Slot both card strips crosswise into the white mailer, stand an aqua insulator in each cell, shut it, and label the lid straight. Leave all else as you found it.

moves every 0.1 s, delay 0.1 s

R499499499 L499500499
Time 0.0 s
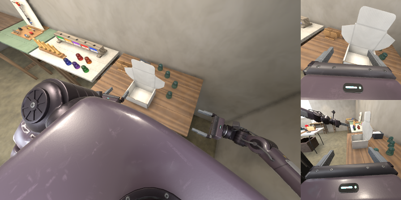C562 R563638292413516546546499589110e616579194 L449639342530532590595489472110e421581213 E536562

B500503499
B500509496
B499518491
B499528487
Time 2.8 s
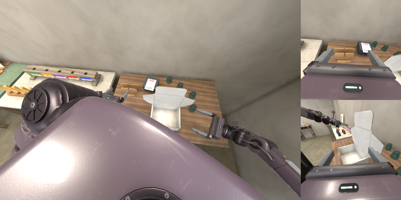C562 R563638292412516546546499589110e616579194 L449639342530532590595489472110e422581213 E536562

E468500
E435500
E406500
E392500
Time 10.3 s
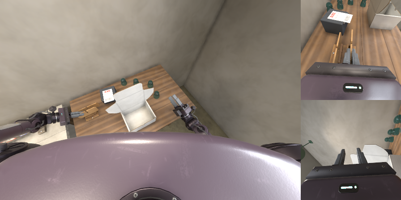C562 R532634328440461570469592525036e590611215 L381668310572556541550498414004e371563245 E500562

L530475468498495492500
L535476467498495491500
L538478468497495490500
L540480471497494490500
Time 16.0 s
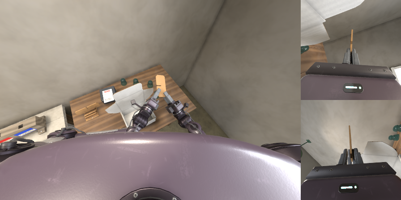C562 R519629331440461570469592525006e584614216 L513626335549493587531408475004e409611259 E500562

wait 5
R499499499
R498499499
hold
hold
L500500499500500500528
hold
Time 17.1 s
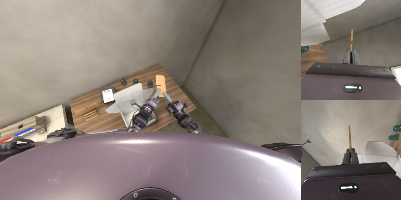C562 R519630331440461570469592525004e584614217 L513626335549493587531408475004e409611259 E500562

hold
hold
L500499499
hold
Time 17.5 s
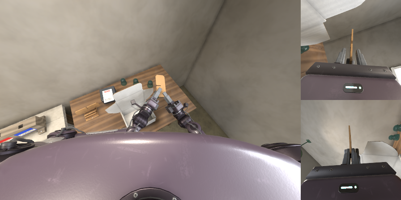C562 R519629331440461570469592525004e584614217 L513627335549493587531408475032e409611259 E500562

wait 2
L498499498
L489497492
L478496486
L471501480501503502500
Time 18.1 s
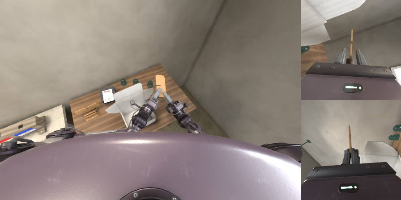C562 R519629331440461570469592525004e584614216 L509626333549493587531408476032e404609256 E500562

R499499498501499499500 L467506475501506505500
R498500496502499496500 L465514471501510508500
R497500494504499491500 L465520468502513511500
R496500491505498487500 L464521467502514512500e464459493
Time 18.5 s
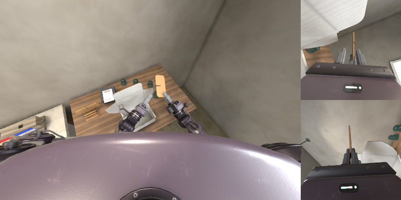C562 R518630330437462568473593526004e587613217 L495631321559498581537412470032e388596251 E500562

R496501490506497484500 L464522467502514512500
R496501489507497483500 L463522468502514512500
R496501489507497483500 L462522470503514513500
R496501489507497483500 L461521472503514513500
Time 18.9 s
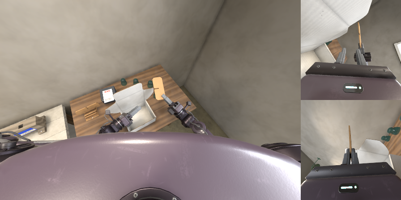C562 R516630326427473562495594535004e597608219 L479640307574508566545421459032e376578247 E500562

R497501489507497483500 L461520473503513513500
R497501489506496483500 L460519477504513513500
R497501489506496483500 L458518480504513513500
R498501491507497483500 L457516484504513513500
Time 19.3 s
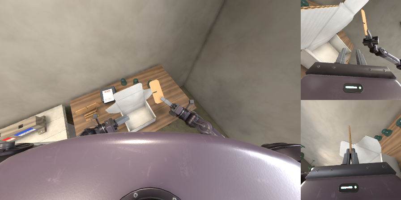C562 R515631322418488556517588544004e606601222 L461649296583521551550433445032e371564243 E500562

R498502491507497483500 L456515489504512513500
R497501491507497483500 L453513495504511514500
R497501491507497483500 L451510500504511515500
R497501491507497483500 L450508505504511515500
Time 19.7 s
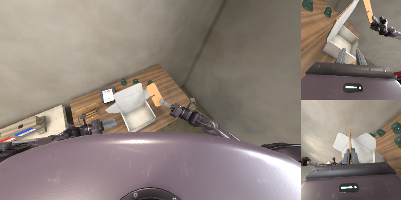C562 R513632318415504552537575555004e613595224 L440656292585537537552448433032e369554240 E500562

R497501492507497483500 L450507510504510515500
R497501493507497483500 L450506515504509516500
R497501493506497483500 L450506518504508516500
R497501493506497483500 L449507519503507516500
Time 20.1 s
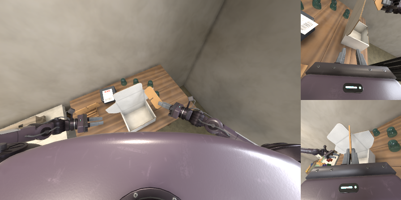C562 R512632315416521549552557564004e618590227 L417659298579554528552465422032e369550239 E500562

R496501494507497483500e503497504 L450508520503507516500
R496501494507497483500 L451509521502506517500
R495501495507497483500 L451509521502505518500
R495501495507497483500 L452509520502504518500
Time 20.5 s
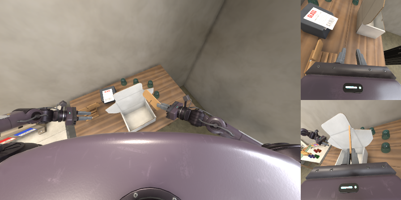C562 R510633312422538549561534571004e619589229 L394663307566571523551481416032e369553242 E500562

R495500496507497483500 L455510519501503517500
R494499497506497483500 L458509518500502516500
R494499497506497485500 L461508517500502516500
R495499498505498488500 L468506514500501513500
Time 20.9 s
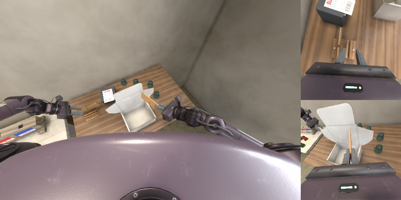C562 R507633311431552550564510577004e617592232 L374667316547585522550494413032e370559248 E500562

R497500498503499492500 L477504509499501510500
R499500498502499496500 L488502504
L497500500500500502500
R501499498500500500500 L501499498
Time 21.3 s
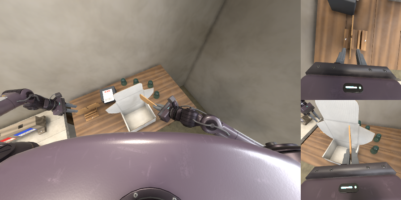C562 R505633311436557551562500578004e616594233 L365669320538590520549499413032e372561251 E500562

hold
hold
hold
hold
R502500500 L502499500
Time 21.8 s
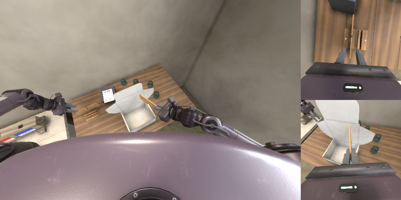C562 R505633311436558551563500578004e615594233 L365669319537591520549500413032e371561251 E500562

hold
R502500499
hold
hold
L503506500e502501505
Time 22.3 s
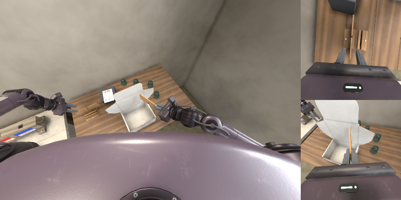C562 R506633311436557551563500578004e616594233 L365669320537591520549500413032e371561251 E500562

L504514500
L503516500
L502516499
L501515499
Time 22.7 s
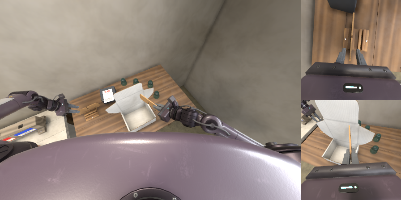C562 R506633311436557551563500578004e616594233 L366675320537591520549500413032e373564255 E500562

L501514499
L501507499
L501501499
hold
